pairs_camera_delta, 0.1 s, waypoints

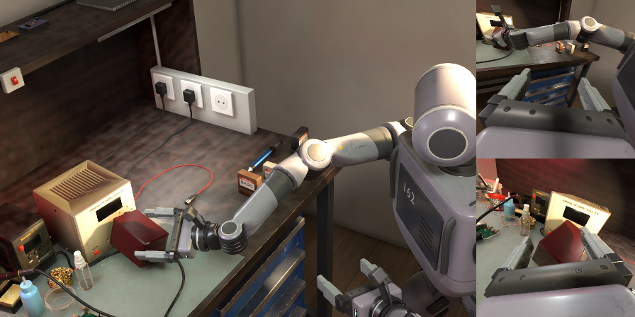R -213 175 1406, -96 0 27, 13 -87 48, 94. L 215 237 1230, -43 -34 84, 90 -26 35, 94. Camera 1001, -8 -83 -55

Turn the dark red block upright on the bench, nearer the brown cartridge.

R: position x=+3 y=-3 z=+9 rotation rx=+1.0 ry=+1.8 rz=+0.7 | L: position x=+0 y=+0 z=+0 rotation rx=-0.1 ry=+0.0 rz=+0.0
